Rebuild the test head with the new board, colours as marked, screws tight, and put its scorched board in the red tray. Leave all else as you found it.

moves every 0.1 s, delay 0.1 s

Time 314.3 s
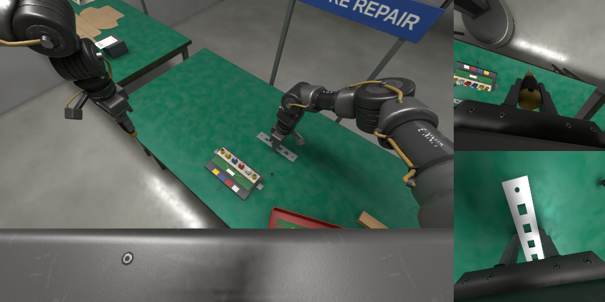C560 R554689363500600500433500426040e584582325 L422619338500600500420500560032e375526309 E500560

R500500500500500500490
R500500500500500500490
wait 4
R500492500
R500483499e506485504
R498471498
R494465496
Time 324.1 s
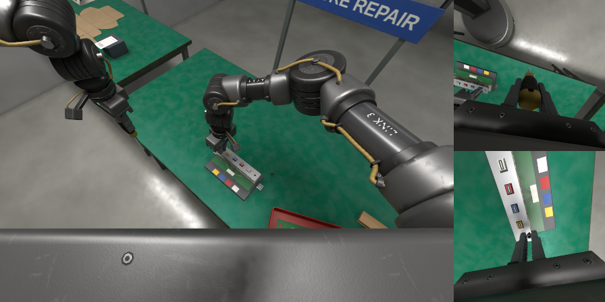C560 R493668347500600499432500426010e544571329 L422619338500600500420500560032e375526309 E500560

R501506508
R501504502
R501502500501500500500
hold
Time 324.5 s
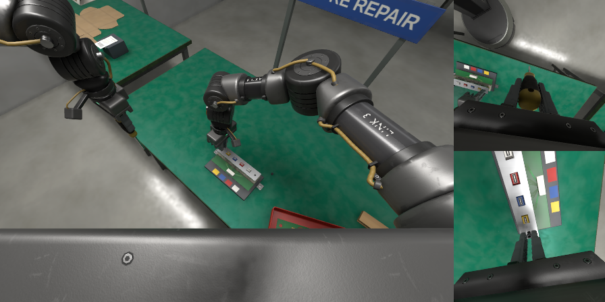C560 R493669350500600500433500426010e542570328 L422619338500600500420500560032e375526309 E500560

R500500500
hold
R500500500
R500502499
R500504499
R500505500
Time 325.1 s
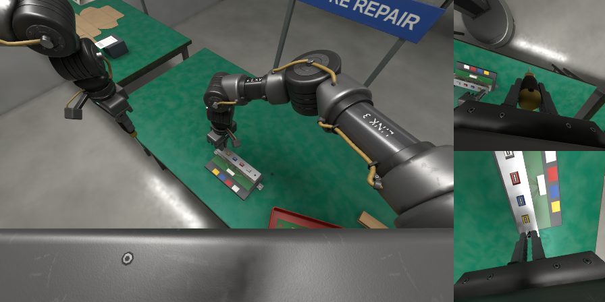C560 R493670350500600500433500426010e542571328 L422619338500600500420501560032e375526309 E500560

R501505500
R501505500
hold
R500501500
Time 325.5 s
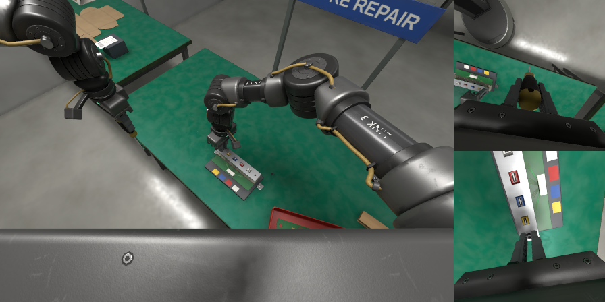C560 R493672350500600500433500426010e541572328 L422619338500600500420500560032e375526309 E500560

R500500500
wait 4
R500500500500500500515
hold
hold
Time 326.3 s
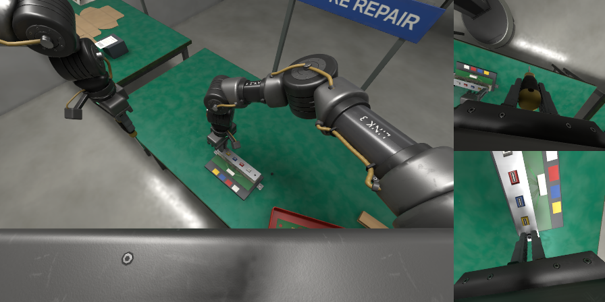C560 R493672350500600500433500426010e541572328 L422619338500600500420500560032e375526309 E500560

hold
hold
hold
R501496499
R502490499
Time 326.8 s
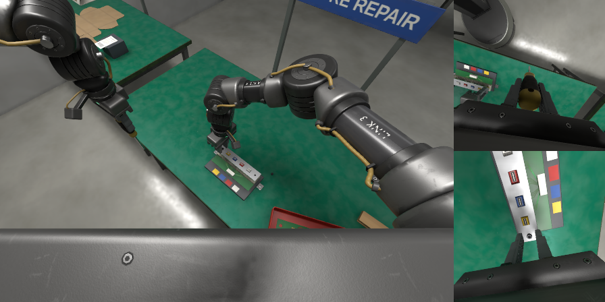C560 R493672350500600500433500426025e541572328 L422619338500600500420500560032e375526309 E500560

R510487496
R526490489
R541494483
R551498480
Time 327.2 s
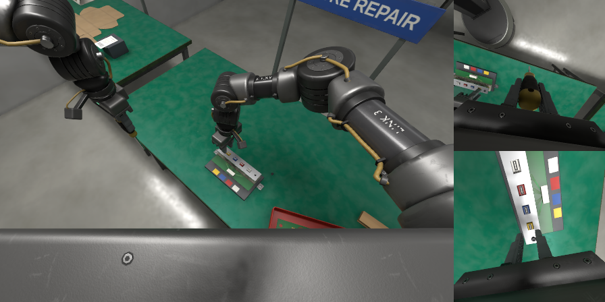C560 R500668347500600501433501426025e548569330 L423619338500600500420501560032e375526309 E500560

R553499478e555496502
R552500478e552495499
R551500478499500500500e551495496
R551501478
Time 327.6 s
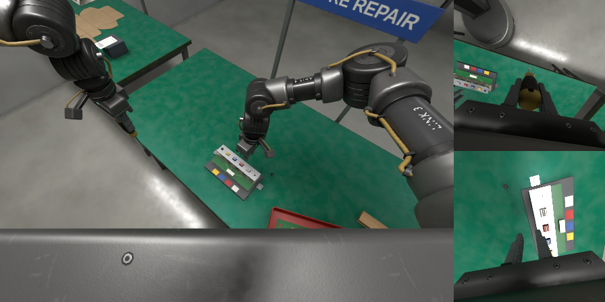C560 R521668338500600501433501426025e570568331 L422619338500600500420500560032e374526309 E500560

R547503480
R540509483
R531516487
R521522491
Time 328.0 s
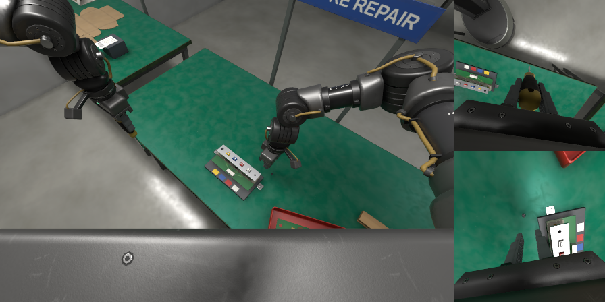C560 R539670330500600500433500426025e590568327 L422618338500600500420500560032e374526309 E500560

R513524494
R507525496
R503522499
R501516500e496508499
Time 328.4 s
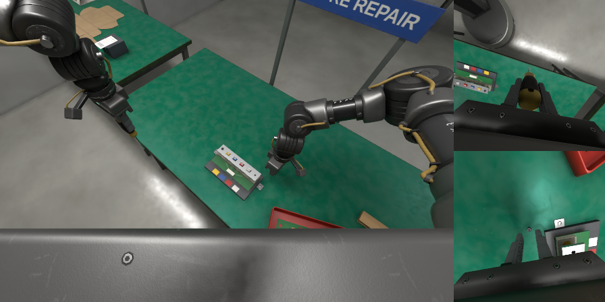C560 R545680328500600500433500426025e595575324 L422618338500600500420501560032e375526309 E500560

R500509500
hold
hold
hold
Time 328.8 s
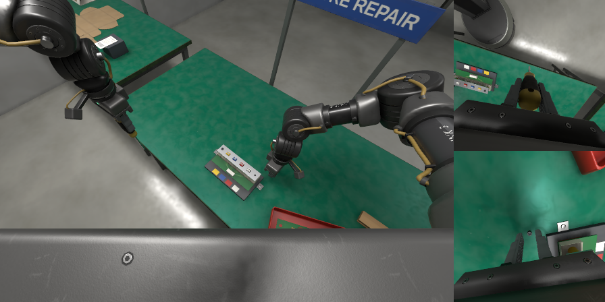C560 R545683328500600500433500426025e594577323 L422619338500600500420500560032e375526309 E500560

R500504500
R500509500
R499509499
R499506500
hold
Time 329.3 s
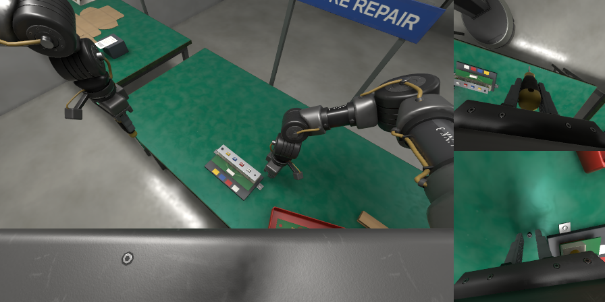C560 R545686328500600500433500426025e593579323 L422619338500600500420500560032e374526309 E500560

hold
hold
R501500500500500500483
hold
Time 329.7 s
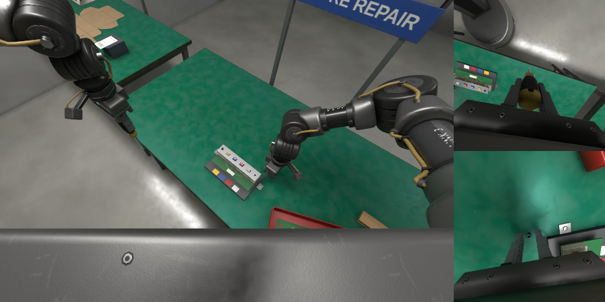C560 R544687328500600500433500426025e593580323 L422619338500600500420500560032e375526309 E500560

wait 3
R500500500500500500497
R500500500500500500497
R500500500500500500497
hold
hold
R500492500
R499482499
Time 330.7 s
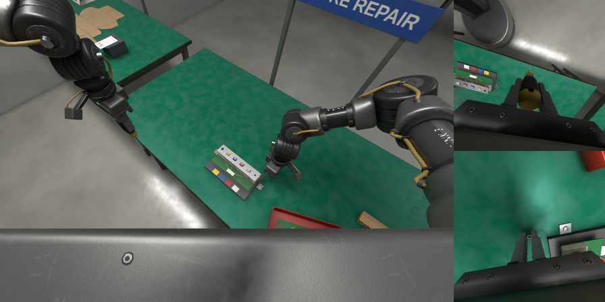C560 R545687328500600500433500426010e593580323 L422619338500600500420500560032e375526309 E500560

R498471499
R495466498
R488466496e494477508
R480470492e485480510
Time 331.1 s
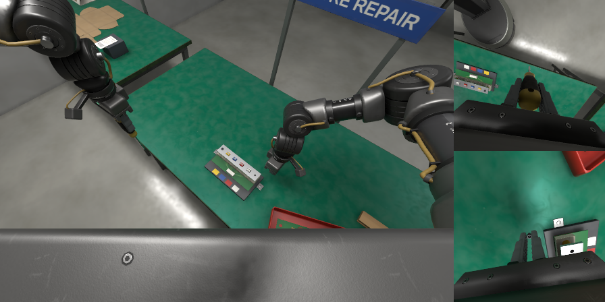C560 R543676328500600500433500426010e595573324 L422619338500600500420500560032e374526309 E500560

R470481489e474489511
R463491487500500500500
R465498488
R473501491
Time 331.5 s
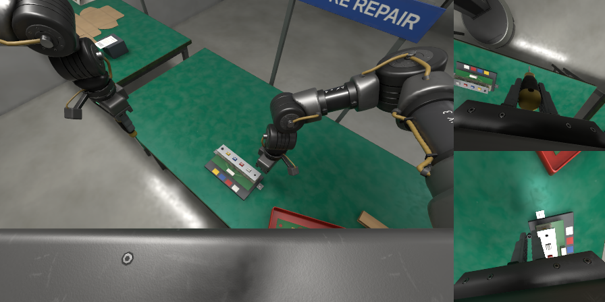C560 R532667324500600500433500426010e585568328 L422618338500600500420500560032e375525309 E500560

R485504495
R494506497
R498505499
hold
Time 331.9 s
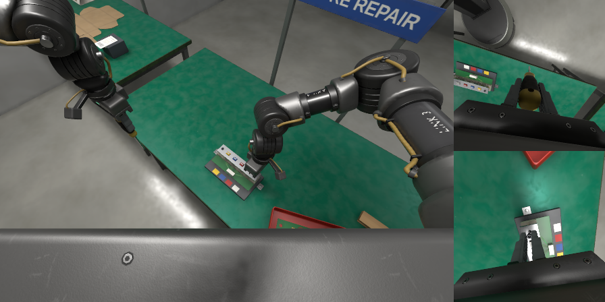C560 R525669321500600500433500426010e578571329 L422618338500600500420501560032e375525309 E500560

R500500500
hold
hold
R501501500
R501502499
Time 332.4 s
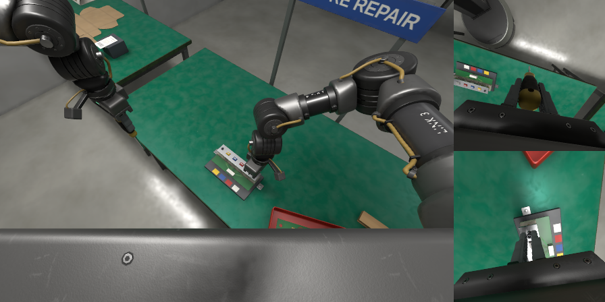C560 R525669321500600500433500426010e578571329 L422618338500600500420500560032e375526309 E500560

R501504499
R500505499
R500505500
R500504500
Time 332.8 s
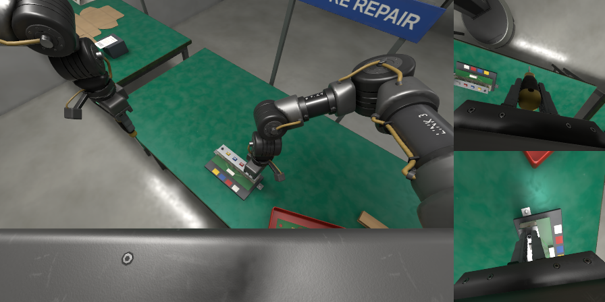C560 R525671321500600500433500426010e578572329 L422618338500600500420500560032e375526309 E500560

R501503500
hold
R500500500
hold
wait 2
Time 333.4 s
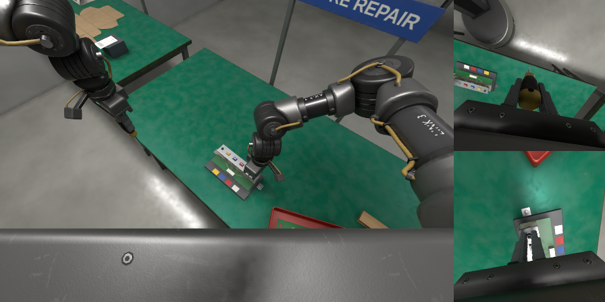C560 R525672321500600500433500426010e578573329 L422618338500600500420500560032e375526309 E500560

hold
R500500500500500500516
hold
hold
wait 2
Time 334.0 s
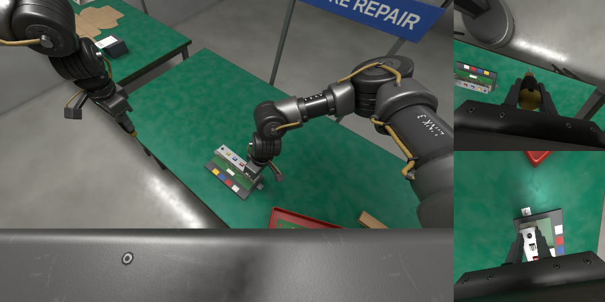C560 R525672321500600500433500426026e577573329 L422618338500600500420500560032e375526309 E500560

hold
R500495499
R500488499
R505478500500498500500
R513468500500495500500
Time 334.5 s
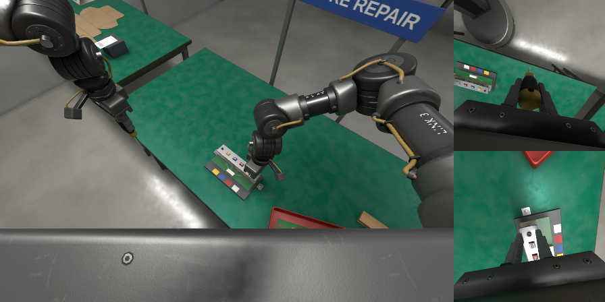C560 R525669321500600500433500426026e578572329 L422618338500600500420500560032e375526309 E500560

R528465499500488500500 L505500500
R548471498500479500500 L513500501500499500500
R561479497500473500500e559473484 L527501504
R565482498500472500500 L543503507500498500500
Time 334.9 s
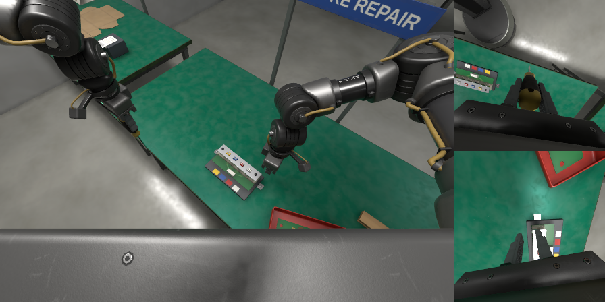C560 R539656321500600500450500413026e591561328 L426619339501600500419501559032e377526310 E500560

R560483498499474500500 L554504509500497500500
R553485498499477499500 L558504509500496500500e550501528
R543487498500480499500 L557505509501496500500e552501525
R534489498500484500500 L557505509501497500500e553504522
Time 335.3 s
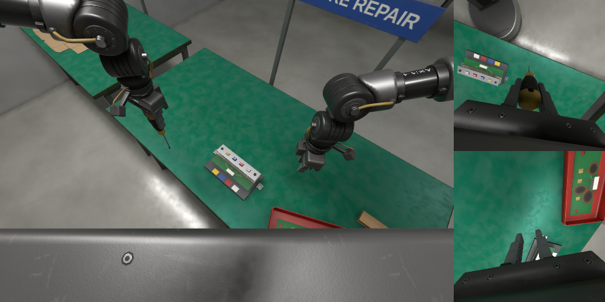C560 R562649320500600500484500401026e613553317 L447620342500600499417500555032e392526321 E500560

R525493498500488500500 L557505509500497500500e552505518
R516495500500493500500 L557504509500497500500e554507515
R509498500500496499500 L556504509501497500500e553506511
L553504509501497499500e551505507
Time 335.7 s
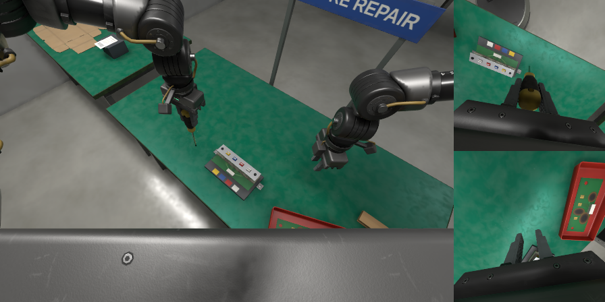C560 R572646320499600500499500400026e624549310 L471623346499600499414500552032e415528329 E500560

L547504508500497499500
R499499500 L538503506500498500500
L529502504501498500500
L519501503
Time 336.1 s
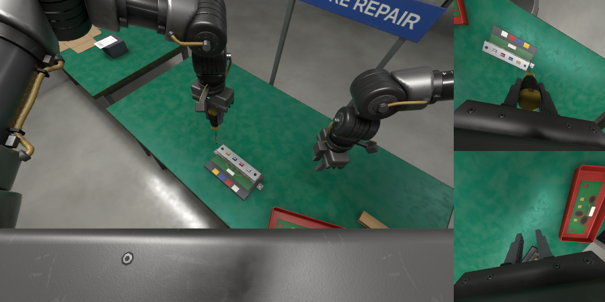C560 R572646319500600500500500400026e625549309 L489624349500600499413500548032e435531331 E500560

L509500501
L502500500
L500500500
hold
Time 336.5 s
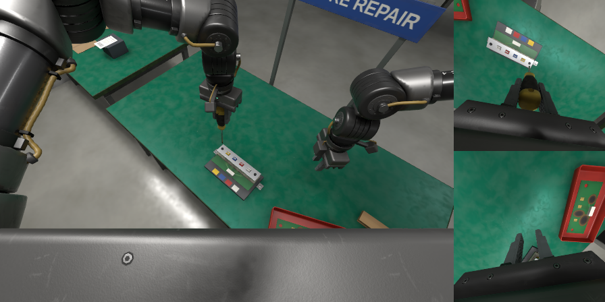C560 R572646319500600500500500400026e625549309 L493624350500600500412500548032e440532331 E500560

hold
hold
hold
hold
L498500500
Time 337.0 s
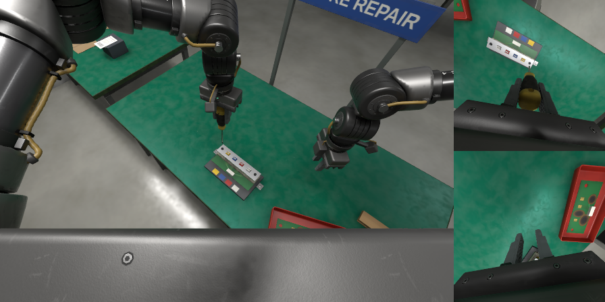C560 R572646319500600500500500400026e624549309 L493624350500600500412500548032e440532331 E500560

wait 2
L500499500
hold
L500500500500501500500
L500505500500507500500
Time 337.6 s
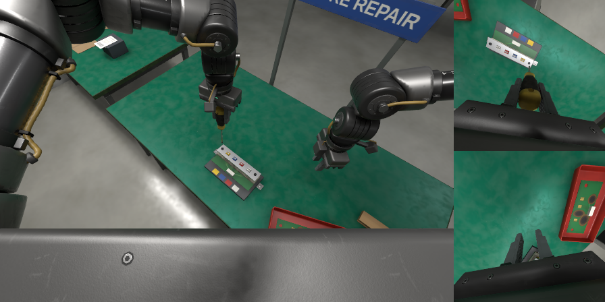C560 R572646319500600500500500400026e625549309 L493624350500600500412500548032e439532331 E500560

L500511500499514500500
L500515500499518500500
L500516500500518500500
L499515500501518500500
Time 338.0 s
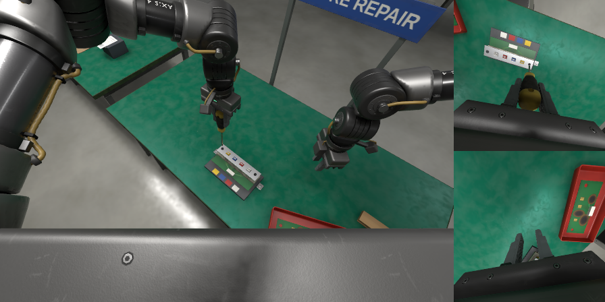C560 R572646319500600500500500400026e625549309 L493629350500600499423500564032e440534331 E500560

L500512500500518499500
L499510499500518500500e503501500
L500508499500520500500e506497499
L500504500500533500500
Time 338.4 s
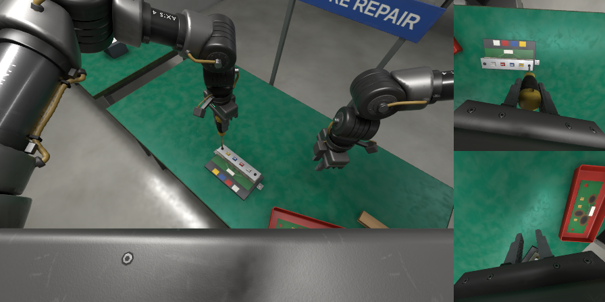C560 R572646319500600500500500400026e625549309 L493634350500600500443500582032e441536331 E500560

L500503500500547500500
L500503500500555500500
L500503500500556500500e509487496
L500503501500556500500
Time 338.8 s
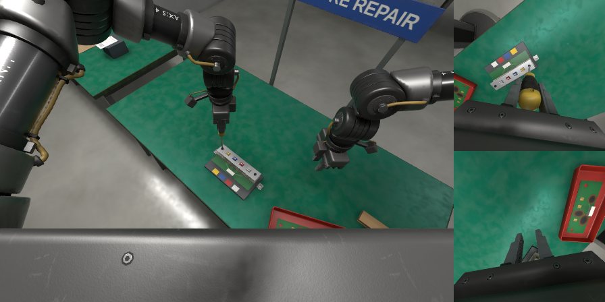C560 R572646320500600500500500400026e625549310 L493634350500600500505500600032e444532331 E500560

L500503500500556500500e506495498
L500503500500557500500e502501500
L500503500500557500500e500503501
L500503501500557500500e500504501
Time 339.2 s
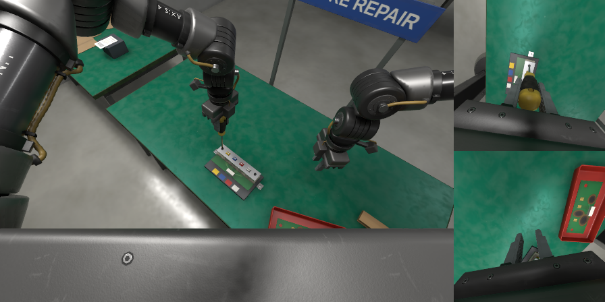C560 R572646320500600500500500400026e624549310 L493634350500600500575500566032e446529330 E500560

L500503500500556500500
L500502500500556500500e501501500
L500502500500556500500e499503501
L500502500500556500500e499503501
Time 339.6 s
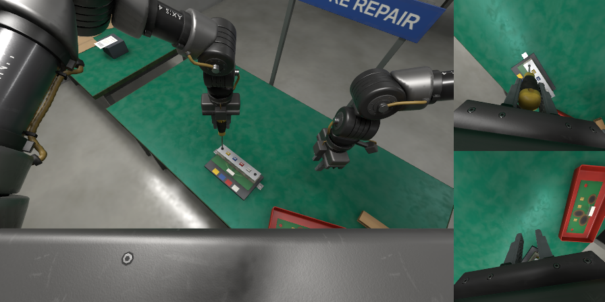C560 R572646320500600500500500400026e625549310 L493635350500600500600500492032e446529329 E500560

L500502500500556500500e499503501
L500502500500557500500
L500502500500556500500e501501500
L500502500500556500500e499503501
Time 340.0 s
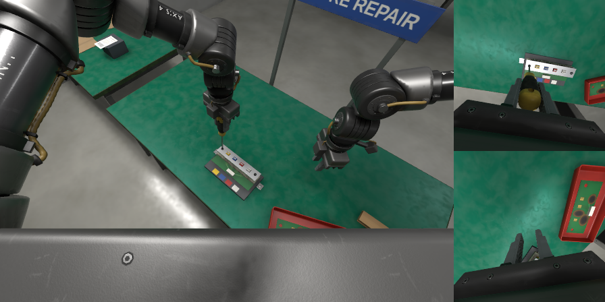C560 R572646320500600500500500400026e625549310 L493635350500600500563500423032e447529329 E500560

L500502500500557500500
L499502500500556500500e499503501
L500502499500556500500
L500502499500556500500e498503501
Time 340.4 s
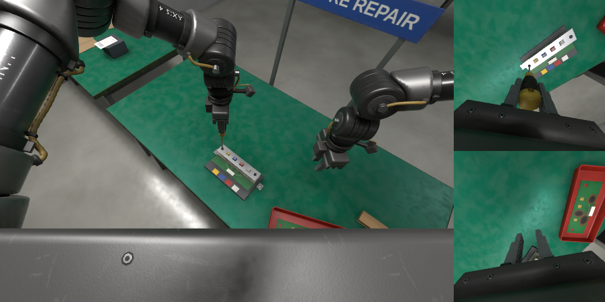C560 R572646320500600500500500400026e624549310 L493635350500600500488500401032e446529330 E500560

L499502500500557500500e499503501
L499502500500556500500
L499502500499552500500e504496498
L500502500500534500500
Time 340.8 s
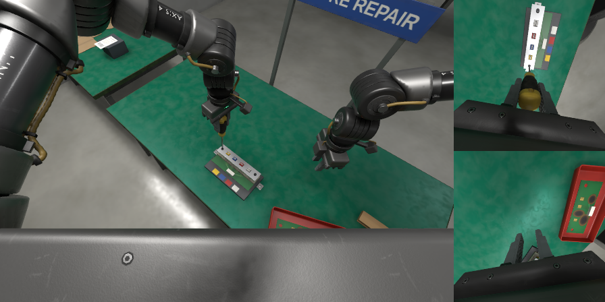C560 R572646320500600500500500400026e625549310 L493635350500600500421500439032e447529329 E500560

L500502500500514500500
hold
hold
L500499500500496500500
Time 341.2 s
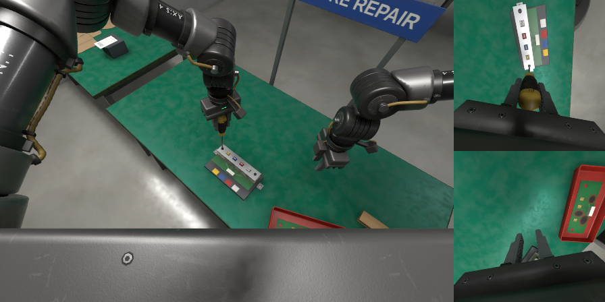C560 R572646320500600500500500400026e625549310 L493635350500600500410500457032e447527329 E500560

L500496500500489500500
L500495500500471500500
L500497500500453500500
L500499500500444500500
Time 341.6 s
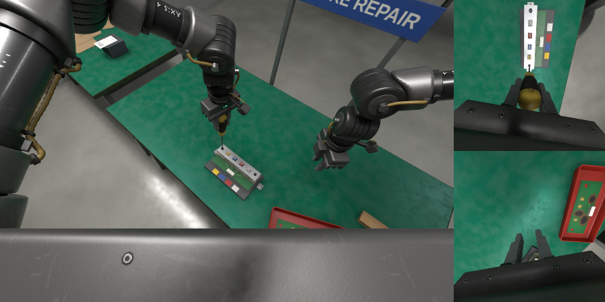C560 R572646319500600500500500400026e624549309 L493633350500600500425500434032e446527329 E500560

L500500500500442500500
L500500500500442501500
L500500500500441501500
L500499500500441500500
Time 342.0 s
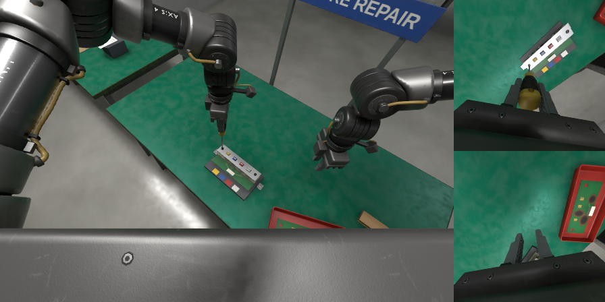C560 R572646319500600500500500400026e625549309 L493633350500600500498500400032e443533331 E500560

L500499500501442500500
L499500500501442500500
L499500501500442500500e498507501
L500500501500442500500e501500500
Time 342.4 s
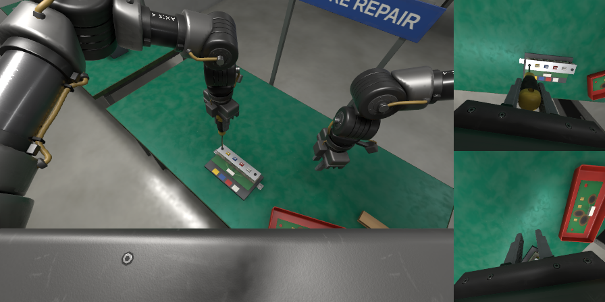C560 R572646319500600500500500400026e625549309 L493633350500600500572500431032e440540332 E500560

L500500500500442500500
L500500499500442500500e500500500
L499500499500441500500e500498500
L500499499500442500500e500499500
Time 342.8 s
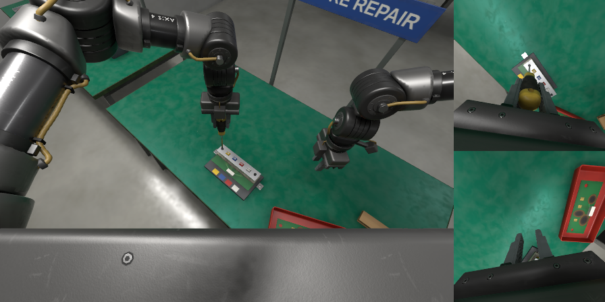C560 R572646319500600500500500400026e625549309 L493634350500600500600500507032e440541332 E500560

L499500499500442500500e500500500
L499500500500442501500e499500500
L500499500500441501500e500500500
L500499499500441500500e500501500
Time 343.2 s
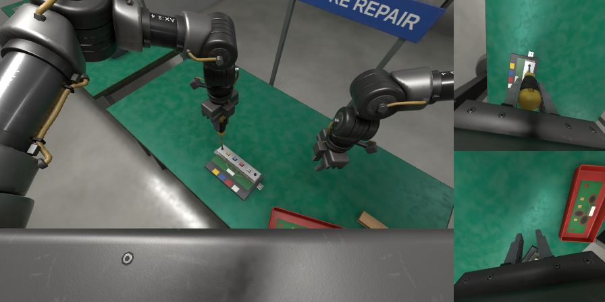C560 R572646319500600500500500400026e625549309 L493634350500600500562500579032e440540332 E500560

L500499499500442500500e500499500
L500500499500442500500e500500500
L500500499500444500500e500498500
L500503499500458500500e500500500
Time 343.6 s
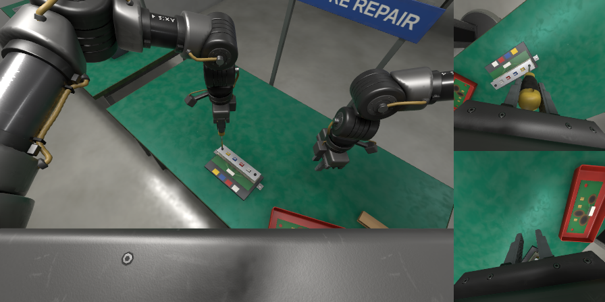C560 R572646320500600500500500400026e625549309 L493634350500600500484500599032e440541332 E500560

L500505500500477500500
L500505500500509500500
L499501500500538500500
L499501500500553500500
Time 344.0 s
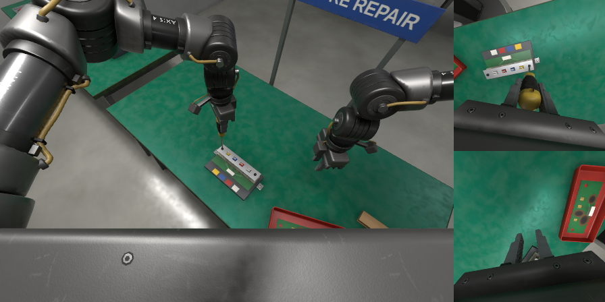C560 R572646320500600500500500400026e625549309 L493635350500600500470500595032e440541332 E500560

L500501500500556500500
L500501501500556500500
L500501501500556500500
L500501500500556500500e508487497
